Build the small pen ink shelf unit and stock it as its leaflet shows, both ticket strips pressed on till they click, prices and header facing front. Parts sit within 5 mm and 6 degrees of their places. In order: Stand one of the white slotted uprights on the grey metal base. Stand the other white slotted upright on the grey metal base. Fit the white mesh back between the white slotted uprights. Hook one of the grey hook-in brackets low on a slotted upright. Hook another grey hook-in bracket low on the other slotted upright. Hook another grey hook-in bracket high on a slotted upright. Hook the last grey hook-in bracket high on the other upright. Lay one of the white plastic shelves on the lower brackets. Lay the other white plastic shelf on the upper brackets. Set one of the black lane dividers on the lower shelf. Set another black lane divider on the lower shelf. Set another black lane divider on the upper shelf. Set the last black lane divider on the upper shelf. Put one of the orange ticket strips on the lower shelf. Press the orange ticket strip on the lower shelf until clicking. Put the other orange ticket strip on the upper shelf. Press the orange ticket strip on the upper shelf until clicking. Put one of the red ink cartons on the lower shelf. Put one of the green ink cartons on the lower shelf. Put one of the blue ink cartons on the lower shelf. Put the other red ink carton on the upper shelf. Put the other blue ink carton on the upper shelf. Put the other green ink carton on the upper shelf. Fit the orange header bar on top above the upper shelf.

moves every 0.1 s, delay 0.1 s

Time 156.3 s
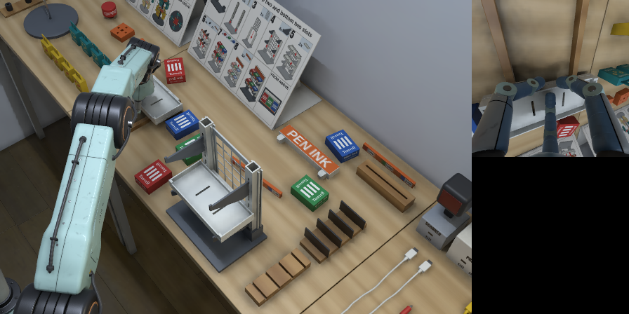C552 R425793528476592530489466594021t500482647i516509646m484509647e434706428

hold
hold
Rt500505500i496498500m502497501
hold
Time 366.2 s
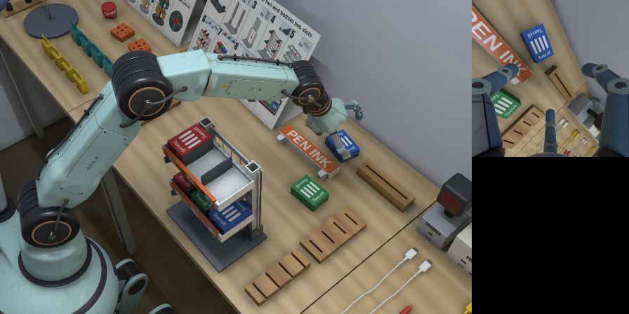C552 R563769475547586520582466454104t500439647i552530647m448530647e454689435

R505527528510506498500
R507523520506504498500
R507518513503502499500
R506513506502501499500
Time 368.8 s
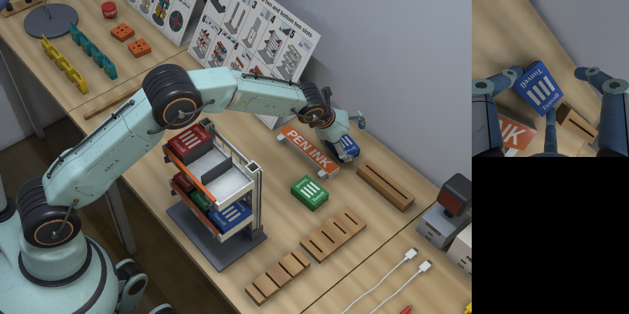C552 R572792491551582527576471442089t500445647i542524647m454528647e466706444

Rt500535491i472484486m535472484
Ri489494496m524466487
Rt500526495i509505509m505464495
Rt500518498i518510513m497468499
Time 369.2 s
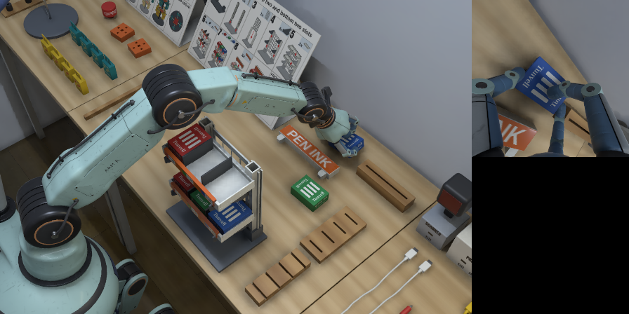C552 R572792491551582527576471442047t500450646i503501631m477534643e466706444

Rt501513499i520512510m495475500
R500499500t500510499i517510506m498483499
R500493500t500509499i512507503m503487499
R500485500t500508499i509505502m505490499
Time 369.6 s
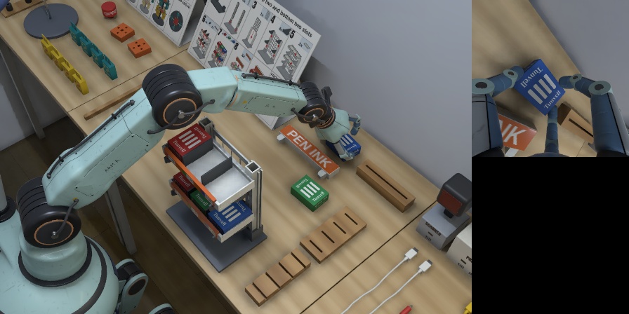C552 R572792491551582527576471442068t500447647i522513644m460527647e466706444

R500478500i506504501m506491499
R500475500i503502501m506490499
R500480500t500511499i498499499m509487498
R500486500500499501500t500514499i494496499m513485498
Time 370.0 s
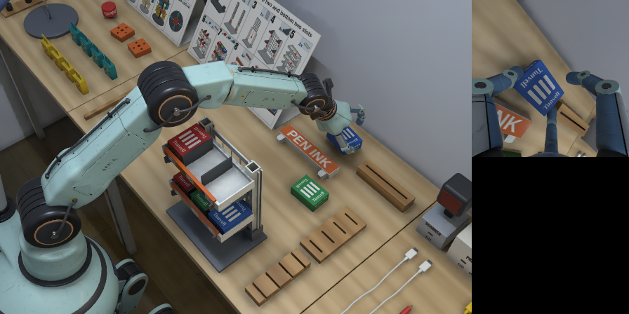C552 R572783491551581527576471442076t500447646i531518646m458527647e464703443

R501492500t500515499i493495498m514484497
Rt500514499i496497499m513484497
R500500500t500511499i501500500m510485498
Rt500509499i504503501m508487498
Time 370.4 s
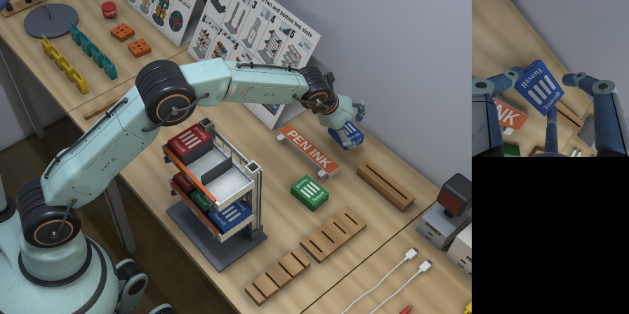C552 R572780491550582527577472443071t500448647i525514644m458527647e464702443

R499499500t500507500i506504502m507490499
R496494497500502501500t500506500i506504501m506491499
R492487494500504502500
R486478489500506503500t500510500i499500500m509488499
R480470484500508505500t500515499i493496499m513485498
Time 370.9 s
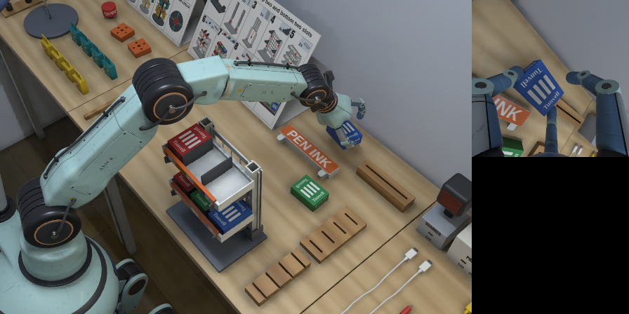C552 R570777490550583526576473441077t500447647i531518646m458527647e462699442

R475464478500510506500t500519497i487493496m519481495
R471460474499513506500
R469459470498515506500t500514499i497498499m515482497
R469459468498516505500t500510499i505502502m510483498
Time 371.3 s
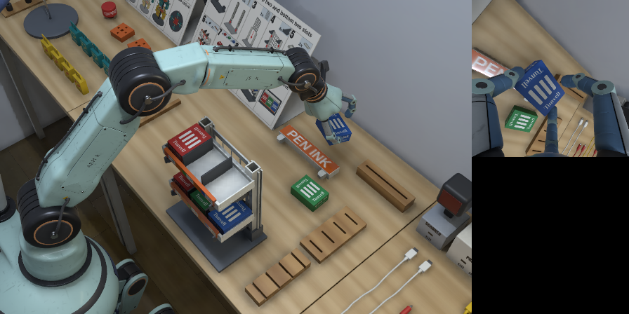C552 R560762480547586519568478430067t500449646i521513643m459528647e452688437

R471461467498517503500t500508500i509504503m507485499
R472461465497519502500t500507500i508505502m506488499
R472460463497520501500t500507500i507504501m506490499
R474462463498520499500t500507500i505503501
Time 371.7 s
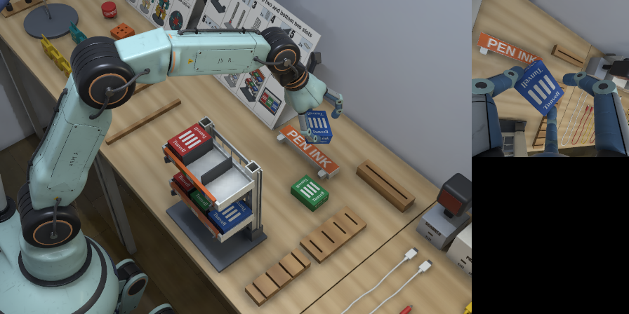C552 R547744465546588504548479415073t500447647i527515645m458527647e437677432

R473462462498520498500t500511499i499500500m509487498
R471462462498520497500t500515498i493496498m514484497
R468464464498520497500t500519497i488493496m519481495
R464466465498520497500t500517498i491495497m518481496
